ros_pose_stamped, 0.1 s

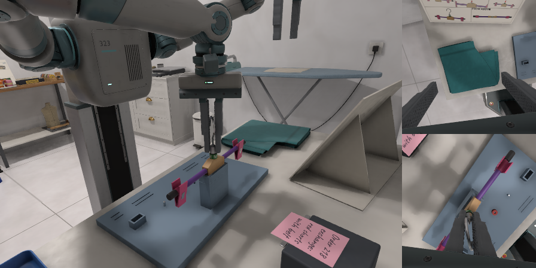R 594 -92 166, -1 0 -100, -86 -51 1, 13. L 560 369 396, 0 0 -100, 0 -100 0, 128. Camera 918 -494 396, -62 70 -36, 76 65 -5
right_pose: {position: {x: 0.5944, y: -0.0921, z: 0.1657}, orientation: {x: 0.870, y: -0.493, z: -0.002, w: 0.002}}
right_gripper: {position: 0.0135}
left_pose: {position: {x: 0.5599, y: 0.3695, z: 0.3957}, orientation: {x: -1.000, y: 0.000, z: 0.001, w: 0.000}}
left_gripper: {position: 0.1280}

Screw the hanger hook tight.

right_pose: {position: {x: 0.5942, y: -0.0929, z: 0.1649}, orientation: {x: 0.686, y: -0.728, z: 0.002, w: 0.002}}
right_gripper: {position: 0.0000}
left_pose: {position: {x: 0.5600, y: 0.3695, z: 0.3957}, orientation: {x: -1.000, y: 0.000, z: 0.001, w: 0.001}}
